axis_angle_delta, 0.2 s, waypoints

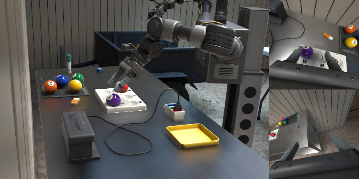R 413 -352 232, 71 34 -61, 30 -94 -17, 110. L 571 494 87, 66 22 -71, 32 -95 0, 76. Base. Camera 530 1714 470, -3 -95 -31, -100 2 3

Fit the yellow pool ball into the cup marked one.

right position: 0.1 -0.1 -0.1; rotation: 0.65 0.75 0.12 0.1
left position: 3.0 -4.0 2.6; rotation: 0.00 -0.01 -1.00 4.2
base: 0.0 0.0 0.0
